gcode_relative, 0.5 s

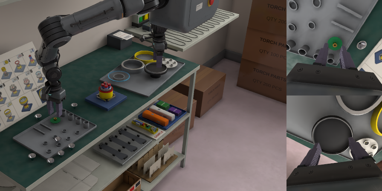R 276 -271 89, -1 0 -100, 69 -72 -1, 78. L 391 392 58, 0 0 -100, 98 19 0, 34. Base. Camera -791 1467 1125, 47 -71 -53, -82 -57 4

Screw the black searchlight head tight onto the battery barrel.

T2 G91 G1 X1.9 Y1.6 Z-25.2 A0.0 B0.0 C-0.4 S32.1
